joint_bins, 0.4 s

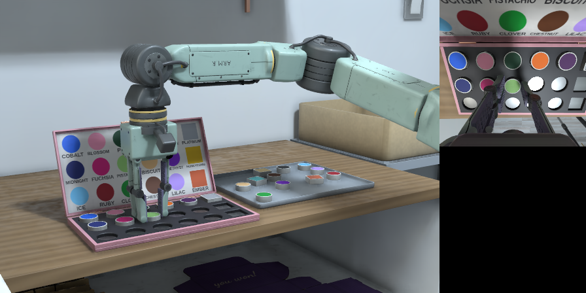R joints 0 105 -89 92 -75 91 -86, 594 397 32, 0 0 -100, -3 -100 0, 30. Torso joints 550. Base. Camera -332 812 345, 84 -50 -20, -52 -86 -1

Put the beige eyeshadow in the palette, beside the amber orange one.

128 128 128 128 128 128 128 97 128 128 128 128
